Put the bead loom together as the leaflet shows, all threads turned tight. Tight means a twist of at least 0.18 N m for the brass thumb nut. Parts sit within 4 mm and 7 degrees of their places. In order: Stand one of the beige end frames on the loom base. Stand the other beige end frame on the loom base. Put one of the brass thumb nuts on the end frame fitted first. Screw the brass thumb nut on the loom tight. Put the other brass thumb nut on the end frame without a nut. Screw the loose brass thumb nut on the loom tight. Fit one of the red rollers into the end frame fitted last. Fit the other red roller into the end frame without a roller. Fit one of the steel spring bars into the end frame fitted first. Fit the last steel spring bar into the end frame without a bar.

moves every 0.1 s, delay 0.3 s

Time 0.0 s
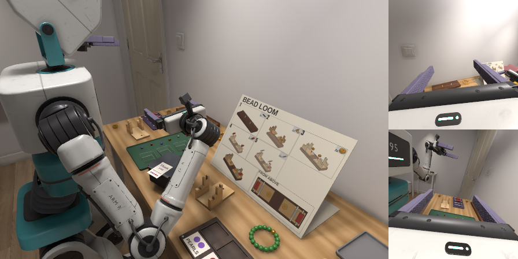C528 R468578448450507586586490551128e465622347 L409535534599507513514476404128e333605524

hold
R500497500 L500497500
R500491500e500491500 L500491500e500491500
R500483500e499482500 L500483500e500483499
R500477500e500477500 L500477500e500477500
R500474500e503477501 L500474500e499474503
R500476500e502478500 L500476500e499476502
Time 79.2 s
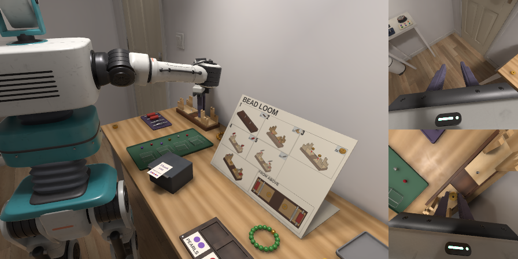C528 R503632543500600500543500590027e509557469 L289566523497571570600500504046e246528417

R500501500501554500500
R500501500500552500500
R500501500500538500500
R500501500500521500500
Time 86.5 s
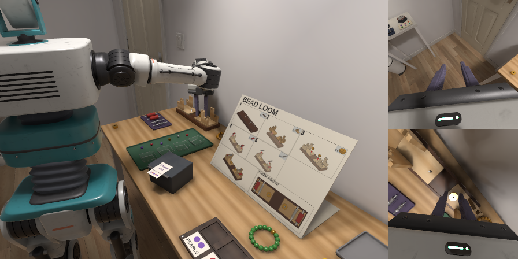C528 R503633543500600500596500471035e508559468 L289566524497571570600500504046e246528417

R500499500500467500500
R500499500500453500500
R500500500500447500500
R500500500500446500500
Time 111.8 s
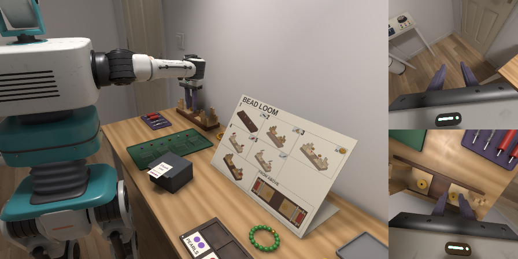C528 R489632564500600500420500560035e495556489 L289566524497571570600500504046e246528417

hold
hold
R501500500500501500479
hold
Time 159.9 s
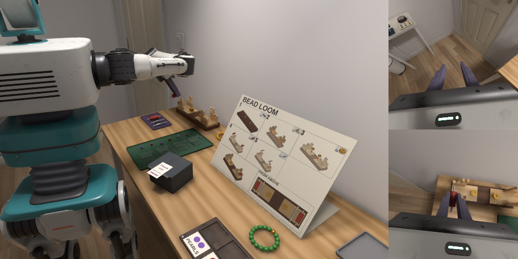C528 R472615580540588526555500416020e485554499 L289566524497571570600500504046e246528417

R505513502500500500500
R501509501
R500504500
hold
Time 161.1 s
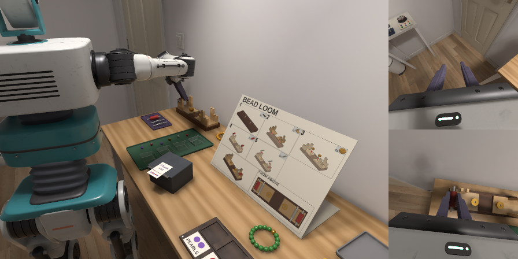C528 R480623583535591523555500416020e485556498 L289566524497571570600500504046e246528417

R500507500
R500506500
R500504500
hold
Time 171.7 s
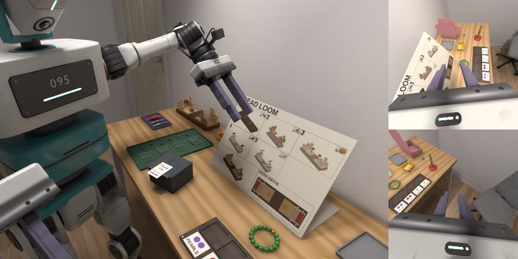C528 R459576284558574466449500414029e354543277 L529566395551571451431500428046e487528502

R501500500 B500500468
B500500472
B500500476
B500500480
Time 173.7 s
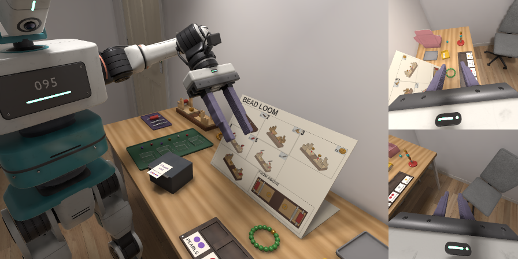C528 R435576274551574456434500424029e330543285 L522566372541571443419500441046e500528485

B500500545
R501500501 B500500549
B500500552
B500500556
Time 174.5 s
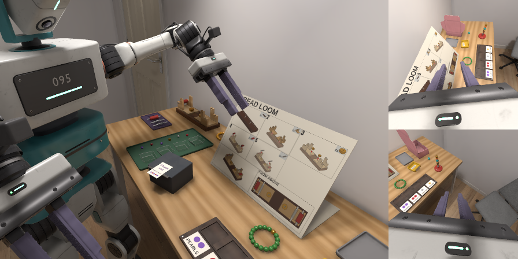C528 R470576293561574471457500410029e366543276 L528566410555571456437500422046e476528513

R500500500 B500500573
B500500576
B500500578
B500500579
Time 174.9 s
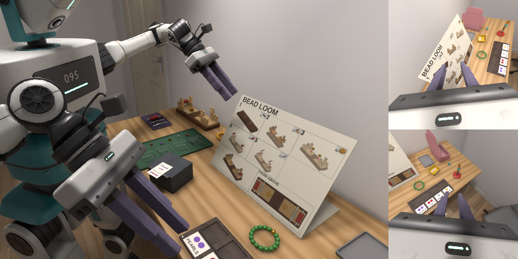C528 R493576313565574484476500403029e395543276 L526566441563571468455500411046e454528531

B500500581
R500500501 B500500582
B500500583
R500500500 B500500584
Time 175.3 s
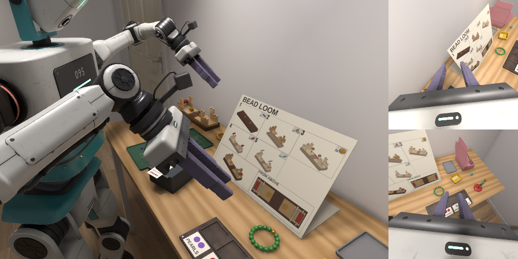C528 R513576343567574500500500400029e427543283 L515566474569571484477500403046e424528544

B500500585
B500500586
B500500585
B500500585
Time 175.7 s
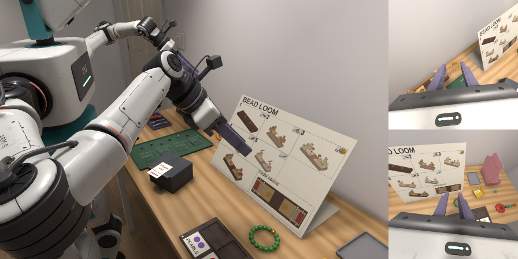C528 R527576378565574517525500403029e459543298 L495566506571571502503500400046e389528551

B500500584
B500500583
B500500581
B500500580
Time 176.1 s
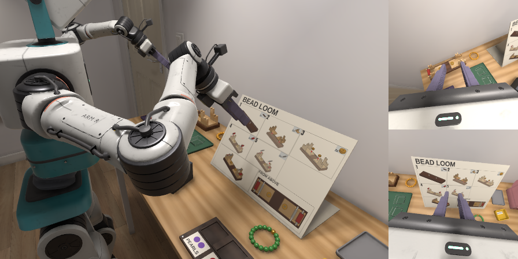C528 R531576417558574533550500413029e486543322 L467566532568571520529500404046e353528548

B500500578
B500500576
B500500574
B500500571
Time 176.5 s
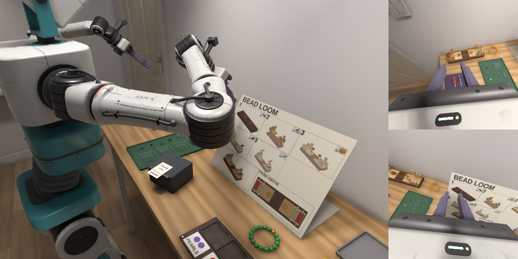C528 R525576455548574547570500428029e505543351 L434566550561571536552500414046e320528536

B500500568
B500500565
B500500562
B500500558
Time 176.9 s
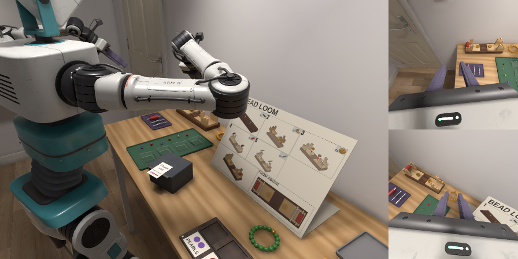C528 R512576486536574556584500446029e516543381 L402566558551571549570500428046e293528519

B500500554
R501500499 B500500550
B500500546
L501500500 B500500541
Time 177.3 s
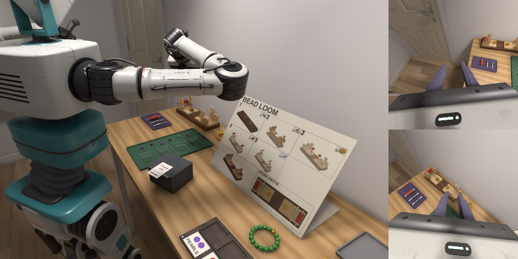C528 R495576509525574562593500463029e520543407 L374566559540571558582500443046e275528500

B500500537
B500500533
B500500528
B500500523
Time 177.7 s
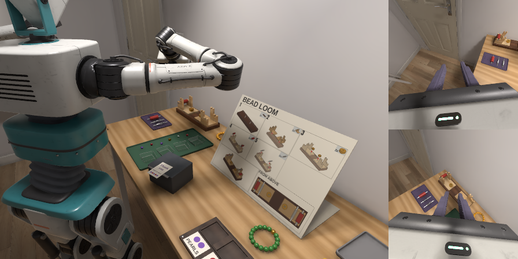C528 R479576526515574565598500478029e519543430 L351566556531571564590500457046e262528480

B500500518
R501500499 L501500501 B500500513
B500500508
L501500500
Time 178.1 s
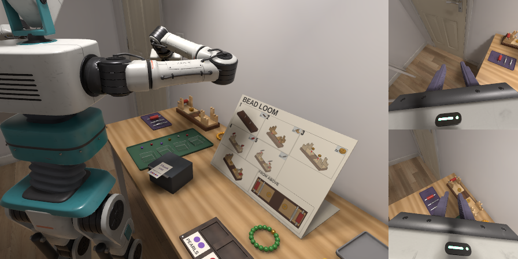C528 R470576533510574566599500486029e517543439 L340566553526571566593500464046e258528473

hold
hold
hold
hold
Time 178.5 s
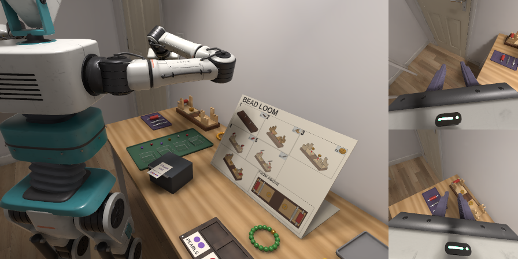C528 R467576535508574567599500488029e517543442 L337566552524571566594500466046e256528470

R497503502500502500500
R494508503499504500500
R489514506498508500500
R484520509498511500500
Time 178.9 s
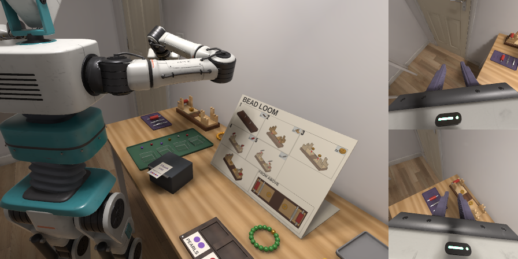C528 R467576535508574567599500488029e517543442 L337566552524571566594500466046e256528470

R479526512498514501500
R476530513497517501500
R474531513497518501500
R474532512497517501500
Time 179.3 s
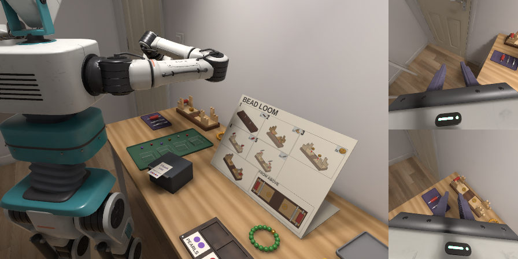C528 R460585539518576562596500472029e510547457 L337566552524571566594500466046e257528470

R475532511496517502500
R477532511496517503500
R478532511495516504500e465509524
R479534509495516505500e467502521
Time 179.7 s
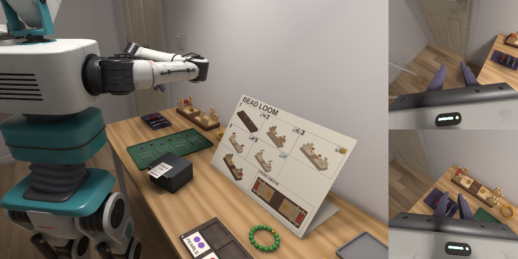C528 R450597544530580552587500450029e497552471 L337566552524571566594500466046e257528470

R481534509495516506500e469504517
R483534508495515506500e472513511
R488531507496513506500
R492526506497511505500
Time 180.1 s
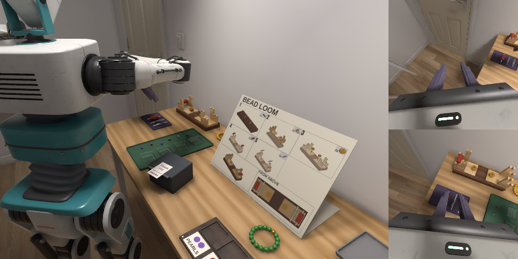C528 R441612548537585537571500429029e481556483 L337566552524571566594500466046e257528470

R495519503498508503500
R497513502499505502500
R499506501
hold
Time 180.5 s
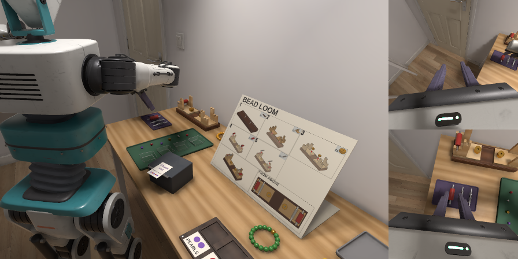C528 R436625551536590524556499417029e470561487 L337566552524571566594500466046e257528470

hold
hold
R501504502
R503509503
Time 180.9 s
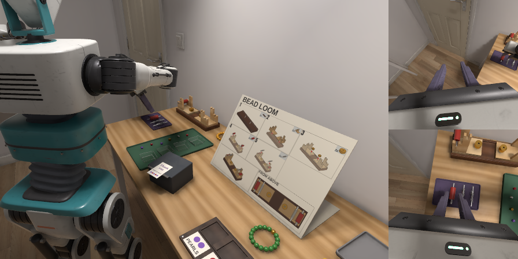C528 R435627551536591522553500415029e467563487 L337566552524571566594500466046e256528470

R506515504
R508520505
R508521505
R507518505
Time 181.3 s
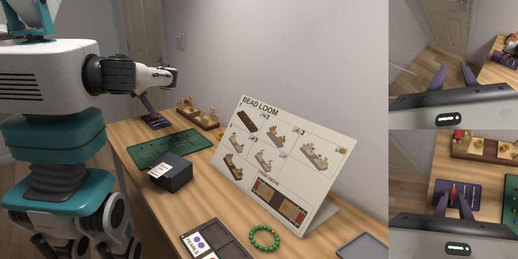C528 R436630552536591522553500415029e467564487 L337566552524571566594500466046e256528470

R505513503501500500500
R502508502
hold
R500500500
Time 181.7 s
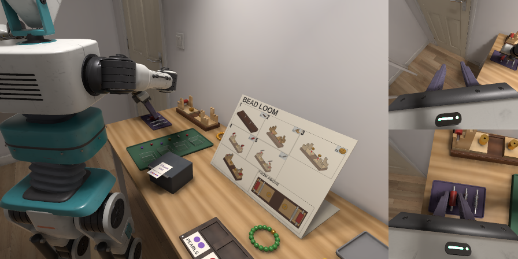C528 R439638554536591522553500415029e467567486 L337566552524571566594500466046e256528470

R500500500500499500480
hold
hold
hold
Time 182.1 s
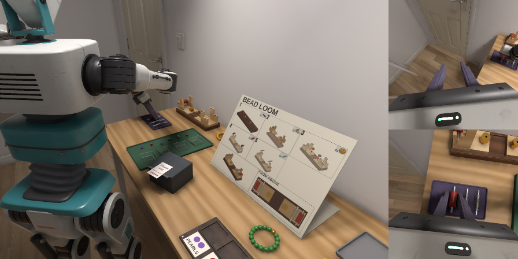C528 R440639554536591523553500415029e467568485 L337566552524571566594500466046e256528470

hold
hold
hold
hold
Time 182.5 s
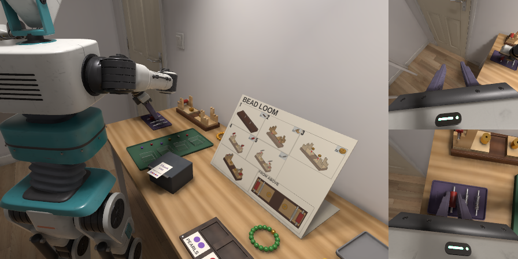C528 R440639554536590523554500416020e467568485 L337566552524571566594500466046e256528470

R500496500
R501491499
R506485498
R512479496501500498500
R520474494502500496500
R529472491503500494500
R538474488504501493500
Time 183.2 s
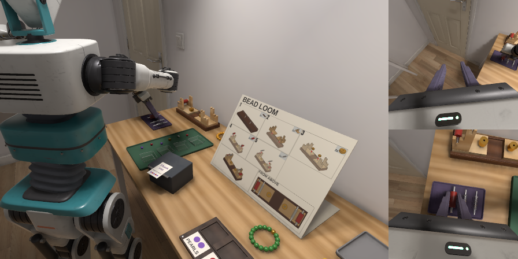C528 R441636554536590523554500416020e469566485 L337566552524571566594500466046e256528470

R544477486505501492500
R547479485505500492500
R548481484503500493500
R548482484502500495500
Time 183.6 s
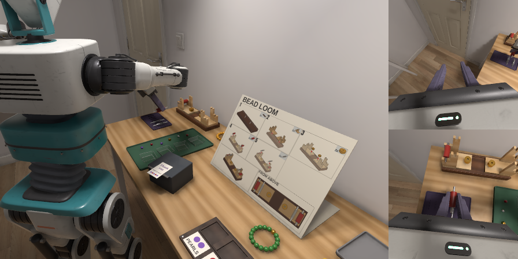C528 R453624550543586528554500416020e480561482 L337566552524571566594500466046e256528470

R547483484501500497500
R546484484500500500500
R546486483498500502500
R545489482496500505500
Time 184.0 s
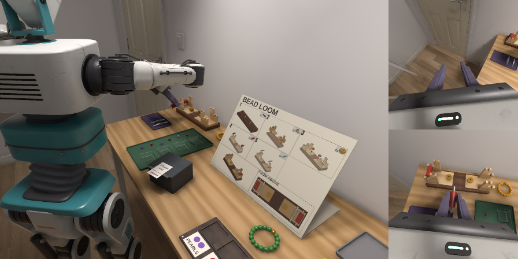C528 R474615544551579533554500416020e496557471 L337566552524571566594500466046e256528470

R545492482495500507500e523486465
R544498483495500507500e520488465
R541506483495500507500
R533516486496500507500
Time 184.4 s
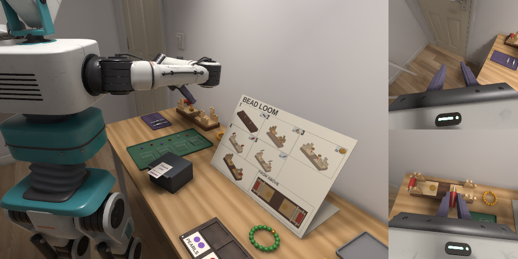C528 R494609536548582531555500416020e509552457 L337566552524571566594500466046e256528470

R526524489497500506500
R517527493498500503500
R508524496499500501500
R503517499
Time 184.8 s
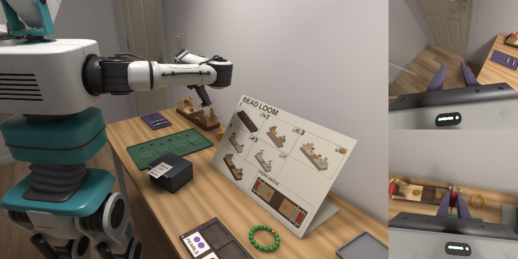C528 R512612529538589525555500416020e516549443 L337566552524571566594500466046e256528470

R501510499
R500504500
R500501500500500501500
hold
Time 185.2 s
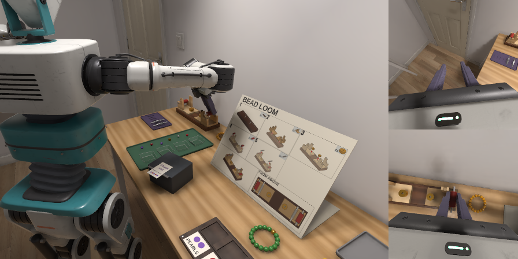C528 R517622527536590523555500416020e516551441 L337566552524571566594500466046e256528470

hold
R499502499
R499504499
R500506499
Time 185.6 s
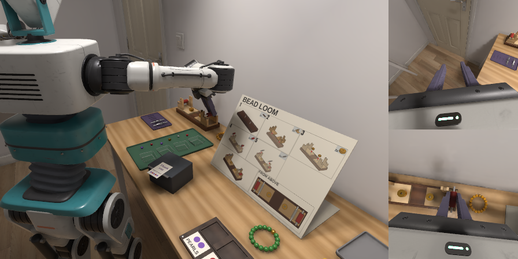C528 R517623527535591524555501416020e516552441 L337566552524571566594500466046e256528470

R500507499
R499507500
R499507500
R500505500
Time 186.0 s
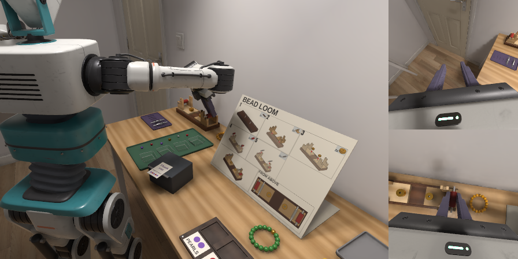C528 R517624527535591523555500416020e516552441 L337566552524571566594500466046e256528470

R500504500
hold
hold
hold
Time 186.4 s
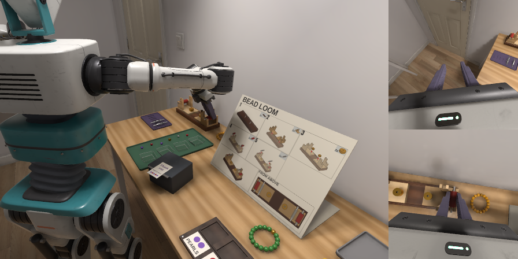C528 R517627527535591524555500416020e516553441 L337566552524571566594500466046e256528470

R500501500499500500510
R500501500499500500509
hold
hold
hold
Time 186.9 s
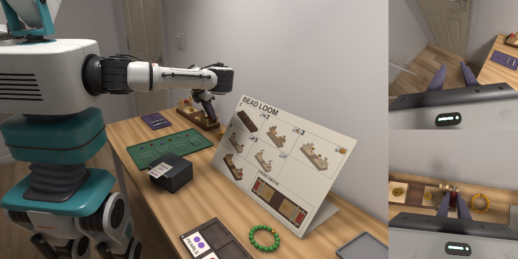C528 R517628527535591523555500416020e516553441 L337566552524571566594500466046e256528470

hold
R500497500
R500494500
R500488500
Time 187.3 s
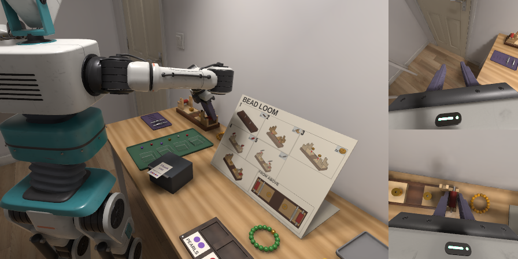C528 R517628527535591523555500416029e516553441 L337566552524571566594500466046e256528470

R500480500
R500476500
R500475500
R500479500
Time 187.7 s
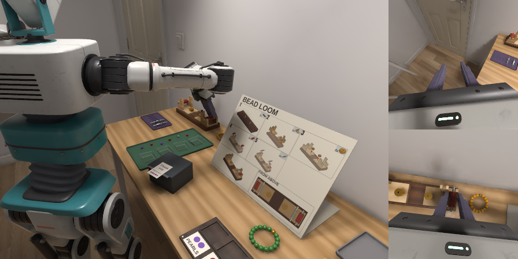C528 R517623527535591523555500416029e516552441 L337566552524571566594500466046e256528470

R500485500
R500492500
hold
hold
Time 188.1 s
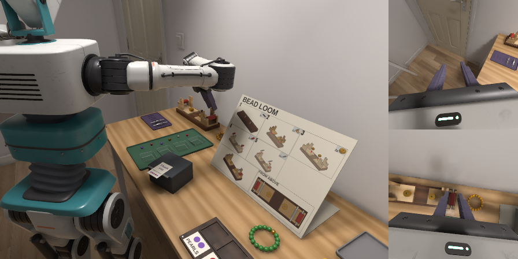C528 R517614527535591523555500416029e517550440 L337566552524571566594500466046e256528470

hold
R496496500501500499500
R490492501502500498497
R480489502503500496500e498496507
R469490503504501494500
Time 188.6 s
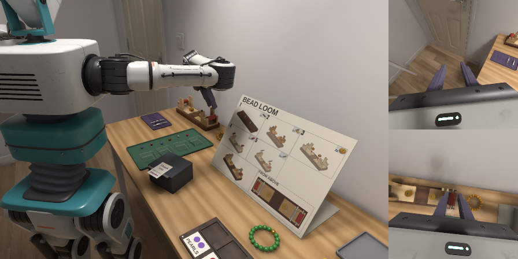C528 R517613527536591523555500416029e517549440 L337566552524571566594500466046e256528470

R459493504504501492500
R452497504505500491500
R449502504505500492500
R448506503504500493500
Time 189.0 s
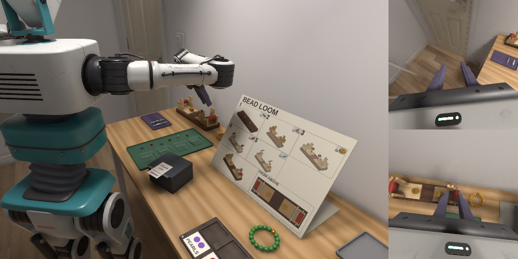C528 R508609527541587527554501416026e516548443 L337566552524571566594500466046e256528470

R447509504504500494500e472511540
R447512504503501495497e469500542
R447513504e465492542
R448515504e462489539
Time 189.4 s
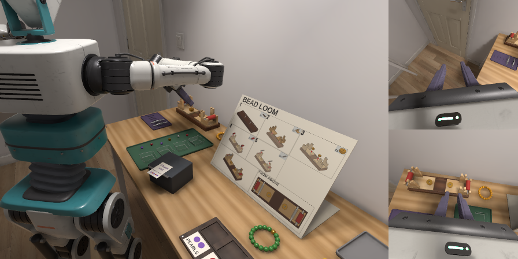C528 R486609529551579533554500416026e508553457 L337566552524571566594500466046e257528470

R451519504e460488535
R454523504e458490531
R462525505e465499522
R471525505
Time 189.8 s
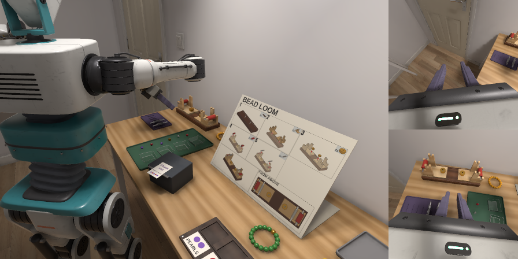C528 R463615530555576535554500416023e493552476 L337566552524571566594500466046e257528470

R482521504
R491514503500500501500
R497507501
R499502500
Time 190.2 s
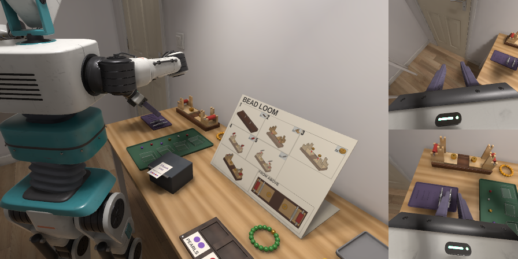C528 R446625532555576534553500415023e476551486 L337566552524571566594500466046e257528470

hold
hold
R502503501
R505507503
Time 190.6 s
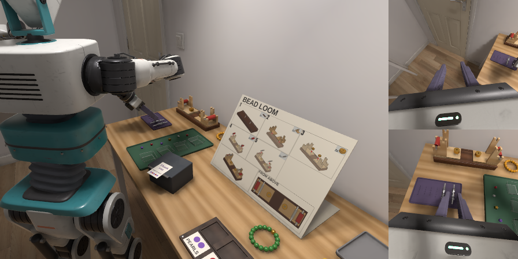C528 R443629533555577534553500415023e474554487 L337566552524571566594500466046e256528470

R509512505
R511515506
R511515506500499501500
R509513506
R506510504
